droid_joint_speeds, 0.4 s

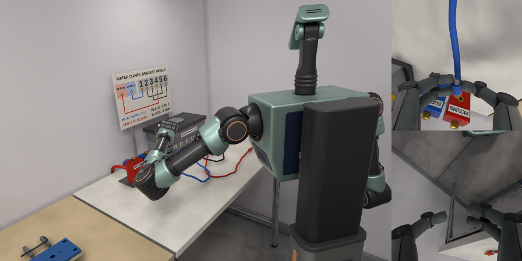R joints -16 7 137 4 -99 -86, 383 -257 23, 37 -3 -93, 1 100 -3, 30, tips 0 -24 129, 12 23 130, -12 23 131. L joints 3 56 117 42 -94 -14, 478 455 107, 32 19 -93, -81 57 -16, 11, tips 0 16 130, 12 -12 130, -12 -14 131. Torso joints 732. Base. Camera -676 495 689, 93 -18 -34, -21 -98 -6

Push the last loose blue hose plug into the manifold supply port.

[-0.01, -0.01, 0.01, -0.01, 0.00, 0.00, 0.76, 0.000, 0.000, 0.000, 0.000, 0.000, 0.000, 0.000, 0.000, 0.000, 0.40, -0.62, -0.60, -0.40, 0.03, -1.20, 1.00, 0.000, 0.000, 0.000, 0.000, 0.000, 0.000, 0.000, 0.000, 0.000, 0.000, 0.000, 0.000, 0.000]
